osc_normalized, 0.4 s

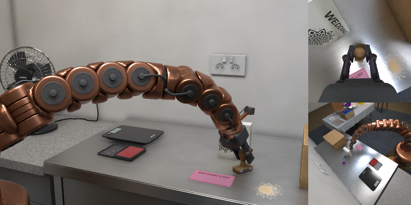R 847 -69 950, 54 19 -82, 32 -95 0, 29. Camera 218 -911 1361, 35 91 -23, 93 -36 0

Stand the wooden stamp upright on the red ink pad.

[-0.231, 0.212, 0.221, 0.006, 0.006, 0.097, 0.51]
